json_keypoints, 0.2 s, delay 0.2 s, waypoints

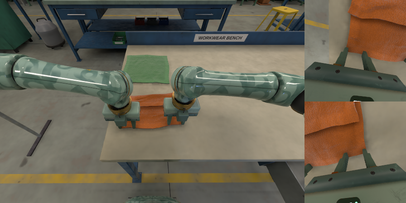R 424 -93 839, 0 1 -100, 2 -100 -1, 44. L 408 97 838, 0 1 -100, 1 -100 -1, 42. Base. Head 0 52. Camera 186 0 1265, 62 0 -78, 0 -100 0
{"right": {"points": [424.5, -94.8, 958.7, 423.7, -61.4, 839.0, 424.9, -125.5, 838.3]}, "left": {"points": [407.4, 95.6, 958.4, 407.9, 65.9, 838.0, 407.4, 128.4, 838.8]}, "base": [0.0, 0.0, 0.000], "head": [-0.001, 0.899]}

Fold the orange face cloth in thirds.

{"right": {"points": [424.5, -93.6, 953.3, 423.9, -61.3, 833.4, 424.7, -125.4, 833.3]}, "left": {"points": [406.7, 95.6, 952.4, 407.1, 65.8, 832.0, 406.9, 128.3, 832.8]}, "base": [0.2, 0.3, 0.000], "head": [-0.001, 0.892]}
